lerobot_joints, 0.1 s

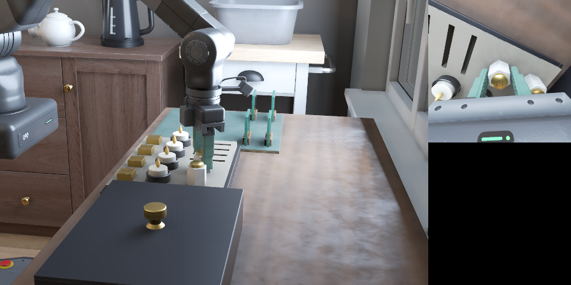R joints 14 57 69 0 53 -44, 623 -204 66, 0 0 -100, 50 -86 0, 39. Torso joints 435. Base. Camera 800 -1253 464, -14 94 -32, 99 15 1
{"j1.pos": 13.6, "j2.pos": 57.2, "j3.pos": 69.4, "j4.pos": 0.0, "j5.pos": 53.5, "j6.pos": -43.8, "grip.pos": 36, "t1.pos": 434.9, "forward.pos": 0.0, "left.pos": 0.0, "turn_left.pos": 0.0}

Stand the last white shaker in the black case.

{"j1.pos": 13.7, "j2.pos": 57.1, "j3.pos": 69.4, "j4.pos": 0.0, "j5.pos": 53.5, "j6.pos": -43.8, "grip.pos": 40, "t1.pos": 435.0, "forward.pos": 0.0, "left.pos": 0.0, "turn_left.pos": 0.0}
